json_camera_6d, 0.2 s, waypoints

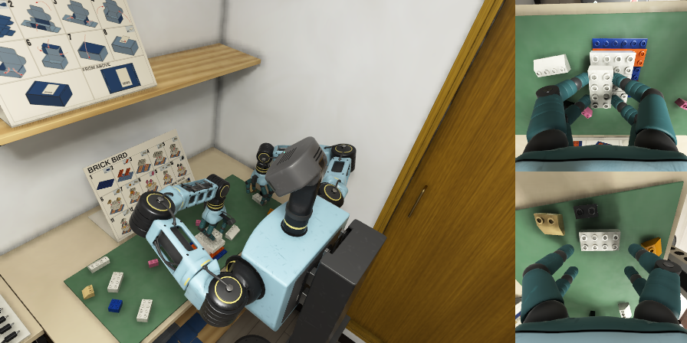R 2 102 1494, -14 79 59, 70 50 -51, 73, tips 19 -44 131, 19 45 131, -19 44 131, -19 -44 131. L -164 224 1252, -13 79 60, -62 41 -67, 25, tips 18 20 130, 19 -21 130, -19 -21 131, -19 20 130. Base. Camera 1027, 14 -79 -59
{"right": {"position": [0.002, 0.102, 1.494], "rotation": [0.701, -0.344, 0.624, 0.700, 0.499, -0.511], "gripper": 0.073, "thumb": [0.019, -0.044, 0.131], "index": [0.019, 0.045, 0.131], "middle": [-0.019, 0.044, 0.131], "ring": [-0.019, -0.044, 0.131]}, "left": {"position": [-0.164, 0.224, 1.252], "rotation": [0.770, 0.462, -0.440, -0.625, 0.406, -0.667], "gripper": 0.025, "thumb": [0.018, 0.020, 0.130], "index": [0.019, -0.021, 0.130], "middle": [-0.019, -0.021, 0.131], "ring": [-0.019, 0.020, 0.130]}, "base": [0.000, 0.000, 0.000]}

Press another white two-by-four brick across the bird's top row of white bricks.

{"right": {"position": [0.002, 0.102, 1.494], "rotation": [0.701, -0.344, 0.624, 0.700, 0.499, -0.511], "gripper": 0.072, "thumb": [0.019, -0.044, 0.131], "index": [0.019, 0.045, 0.131], "middle": [-0.019, 0.044, 0.131], "ring": [-0.019, -0.044, 0.131]}, "left": {"position": [-0.165, 0.231, 1.256], "rotation": [0.770, 0.462, -0.440, -0.625, 0.406, -0.667], "gripper": 0.010, "thumb": [0.018, -0.003, 0.120], "index": [0.019, 0.016, 0.110], "middle": [-0.019, 0.016, 0.111], "ring": [-0.019, -0.014, 0.112]}, "base": [0.000, 0.000, 0.000]}
